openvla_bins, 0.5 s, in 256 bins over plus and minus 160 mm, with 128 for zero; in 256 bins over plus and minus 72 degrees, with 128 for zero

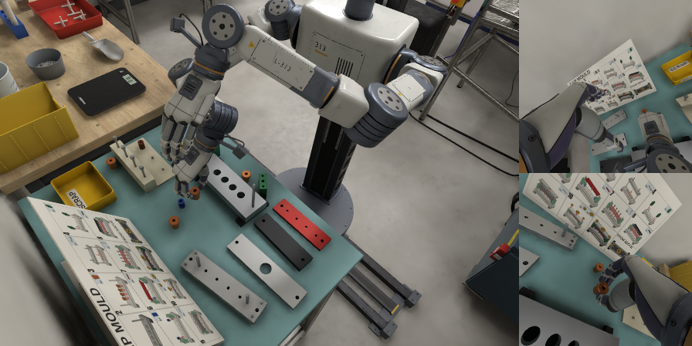R -174 47 926, -5 62 79, -74 51 -44, 21, tips 15 28 124, 24 63 125, 6 64 125, -10 43 56, -22 42 51. L -145 -76 700, -4 61 79, 61 -61 50, 96, tips 15 12 123, 21 -106 124, 4 -106 125, -13 -107 122, -28 -104 102. Base. Camera 1709, 5 -61 -79

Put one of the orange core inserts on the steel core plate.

202 120 139 128 128 128 16 128 128 128 128 128 128 128 128 128 128 128 128 128 128 128 128 128 128 128 128 128 255 128 128 128 128 128 128 128 128 128 128 128 128 128 128 128 128 128 128
